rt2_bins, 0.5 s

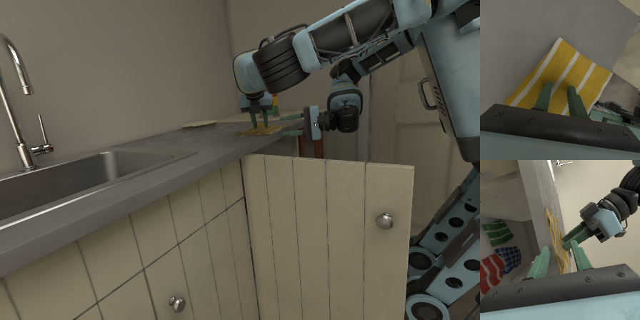R 490 -11 925, 97 23 -5, 4 1 100, 42. L 587 -19 935, 15 -45 -88, -95 -31 -1, 30. Base. Camera 144 819 1064, 53 -80 -26, -85 -52 -12

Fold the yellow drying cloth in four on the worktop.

0 128 128 128 128 128 128 158 128 128 125 128 128 128 185 128 128 128
